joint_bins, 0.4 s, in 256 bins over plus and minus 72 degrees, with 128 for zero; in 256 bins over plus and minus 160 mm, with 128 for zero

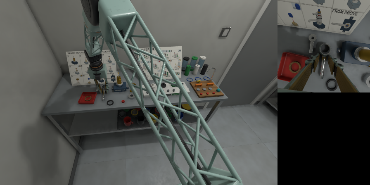R joints -28 53 84 -3 39 30, 852 419 35, 8 0 -100, 0 -100 0, 41. Torso joints 143. Camera 62 202 737, 72 -8 -69, -10 -99 0

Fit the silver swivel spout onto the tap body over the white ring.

128 128 128 128 128 128 1 128
